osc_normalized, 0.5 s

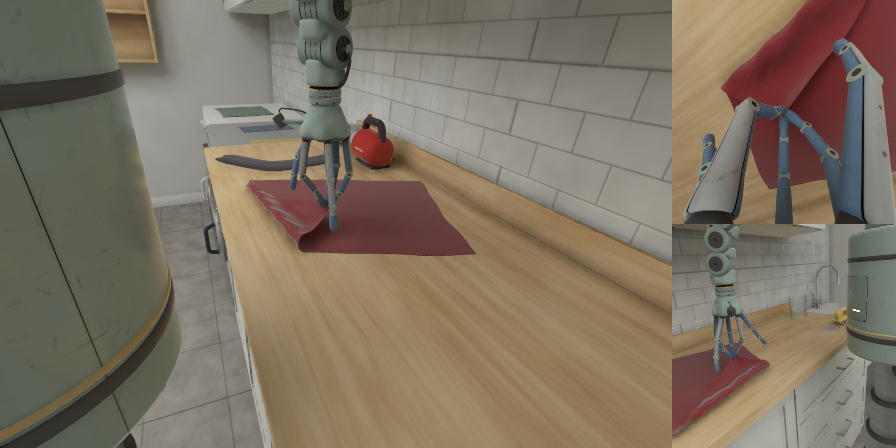R 511 -92 962, 2 -1 -100, 76 -65 2, 0, tips 0 -4 193, 103 -33 189, 4 6 194, -3 5 193, -119 -39 182. Camera -98 -367 1261, 82 33 -47, 39 -92 3

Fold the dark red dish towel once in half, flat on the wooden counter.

[0.487, -0.430, -0.003, -0.098, -0.180, -0.181, 0.80, 0.000, 0.000, 0.000, 0.000, 0.000, 0.000, 0.000, 0.000, 0.000, 0.000, 0.000, 0.000, 0.000, 0.000, 0.000]
